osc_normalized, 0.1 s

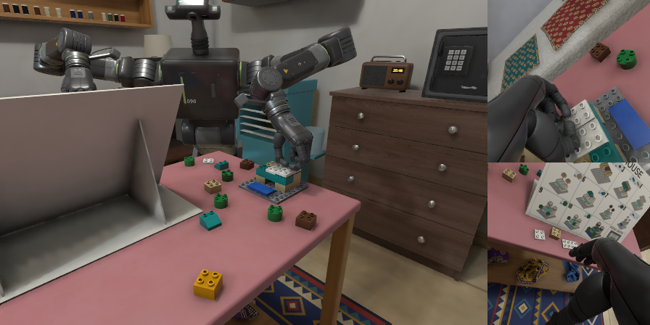R 464 -255 150, 0 0 -100, 90 44 0, 96, tips 15 -12 123, 21 106 124, 4 106 125, -13 107 122, -28 104 102. L 586 292 53, 1 0 -100, -71 -71 -1, 0, tips 17 -35 105, 19 -56 107, 6 -44 74, -10 -40 66, -21 -40 59. Base. Camera 1223 197 317, -93 -3 -36, -3 100 0

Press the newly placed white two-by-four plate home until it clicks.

[0.000, 0.000, 0.000, 0.000, 0.000, 0.000, -1.00, 0.000, 0.000, 0.000, 0.000, 0.000, 0.000, 0.000, 0.000, 0.000, 0.000, 0.000, 0.000, 0.000, 0.000, 0.000, -0.005, -0.004, -0.035, 0.000, 0.000, 0.000, 0.99, 0.000, -0.009, 0.003, 0.000, 0.000, 0.000, 0.000, 0.000, 0.000, 0.000, 0.000, 0.000, 0.000, 0.000, 0.000, 0.000, 0.000, 0.000]
